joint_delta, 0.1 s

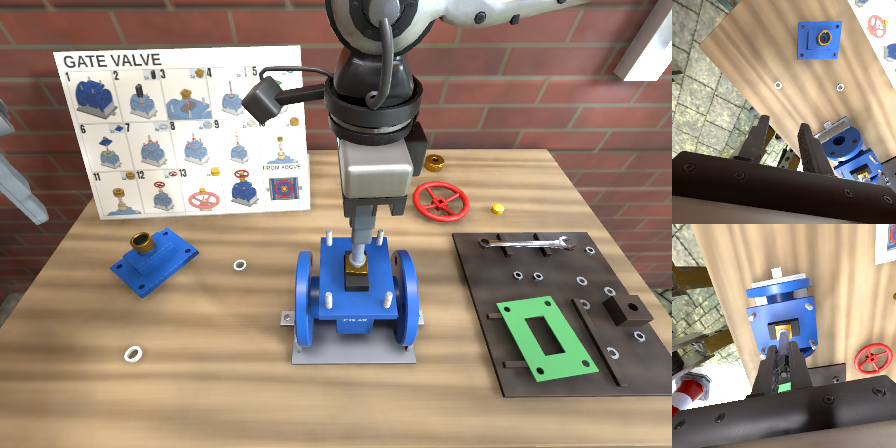R joints 119 20 -106 113 -66 75 -8, 343 -26 219, 0 0 -100, 100 6 0, 13. L joints 132 75 -108 130 -67 101 -85, 300 284 274, 0 0 -100, 64 -77 0, 37. Torso joints 353. Base. Head 0 49. Camera 118 0 476, 66 0 -75, 0 -100 0

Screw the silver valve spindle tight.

R531489469499524472762494 L500500500500501500500500
